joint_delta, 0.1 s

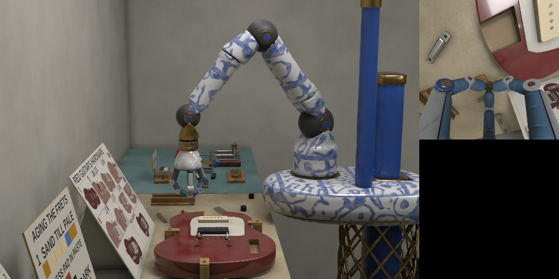R joints -25 29 -11 114 8 37 -29, 464 107 89, 0 -1 -100, 80 61 0, 13, tips 0 -15 132, 12 8 132, -12 7 132. Torso joints 591. Base. Camera 388 1869 600, 1 -98 -19, -100 -1 -1

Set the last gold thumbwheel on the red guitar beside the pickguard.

R479493547506470497353487t500502498i498498499m503498498 B500500500
